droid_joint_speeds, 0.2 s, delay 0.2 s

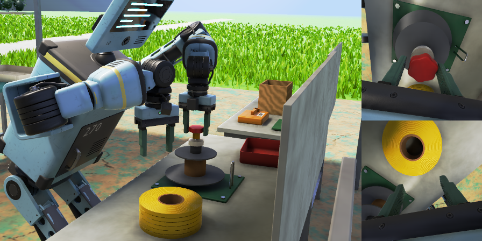R joints 137 52 -86 113 -75 101 -83, 456 -245 996, 0 0 -100, -57 -82 0, 68. L joints 159 13 -115 97 125 -73 160, 466 22 983, 0 0 -100, 100 -2 0, 58. Torso joints 342. Base. Camera 945 -1221 1361, -38 89 -25, 92 40 3

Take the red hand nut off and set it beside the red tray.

[0.00, 0.00, 0.00, -0.01, 0.00, 0.00, 0.00, 0.38, -0.21, 0.08, 0.24, -0.01, -0.22, -0.18, -1.31, 0.47, 0.001, 0.000, 0.000, 0.00]
